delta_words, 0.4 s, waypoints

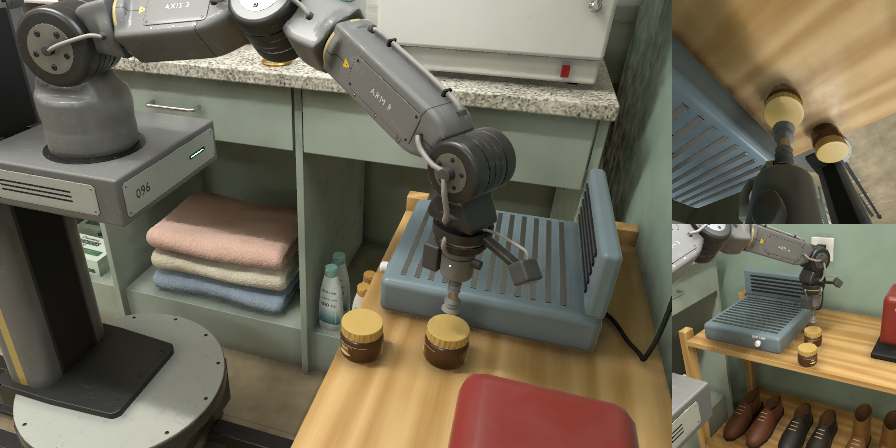R 150 443 565, 0 100 0, -63 0 -78, 40. Camera 523, 0 49 87, 100 -1 0

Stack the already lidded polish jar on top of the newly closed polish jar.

R down 29 close 40
